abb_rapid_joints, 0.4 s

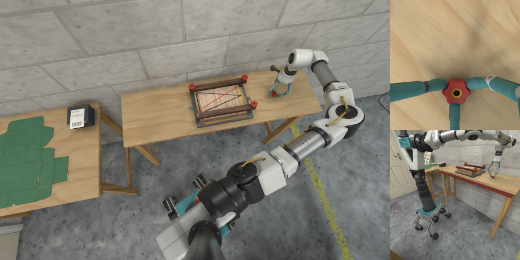R joints 48 102 -64 66 -73 75 -117, 325 -765 843, 0 0 -100, -16 -99 0, 30, tips 0 -20 198, 19 13 199, -19 10 199. Torso joints 288. Base. Head -34 69. Camera 97 -45 1787, 30 -20 -93, -56 -83 -1
MoveAbsJ [47.5,102.0,-64.0,66.2,-73.3,74.5,-116.6], vmax, fine, tool0;
g_MoveTo 30.1;
Set_thumb [0.0,-20.1,197.7];
Set_index [18.8,12.6,199.2];
Set_middle [-19.0,10.4,198.9];
Set_torso [288.1];
Set_base [0.0,0.0,0.0];
Set_head [-34.3,68.8];

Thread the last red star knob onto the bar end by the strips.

g_MoveTo 42.8;
Set_thumb [0.0,12.2,184.4];
Set_index [-26.3,-17.6,173.1];
Set_middle [27.9,-13.9,173.8];
Set_base [0.0,0.1,0.0];
